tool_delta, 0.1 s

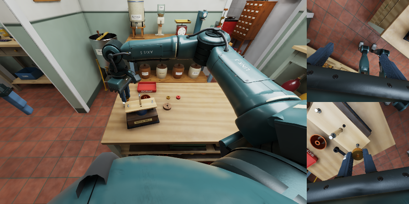R -131 335 357, -1 100 0, -33 0 -94, 24. L -421 228 167, 0 100 0, 92 0 39, 110. Base. Head -23 46. Camera 528, 0 72 70, 100 0 0

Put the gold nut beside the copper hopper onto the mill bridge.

R501500520500500494491 L500500500 B500500500 E500500
